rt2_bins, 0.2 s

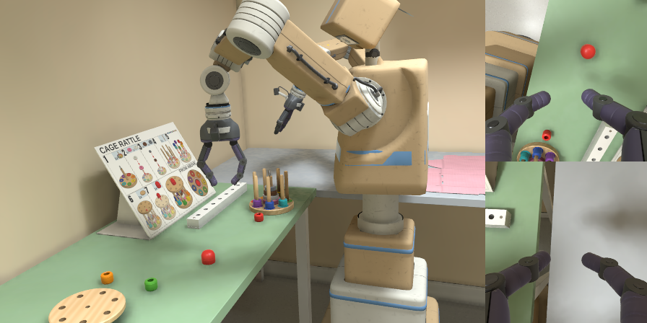R 405 -333 200, 51 1 -86, 0 -100 -1, 32, tips 0 -25 146, 0 24 146. L 327 329 203, 0 1 -100, 94 35 0, 32, tips 0 25 146, 0 -24 146. Base. Camera -120 1232 495, 39 -89 -24, -92 -38 -7

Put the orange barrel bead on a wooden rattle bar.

0 128 130 129 128 128 128 190 128 128 128 128 128 128 128 130 127 128 128 128 190 128 128 128 128 128 128 132 150 128
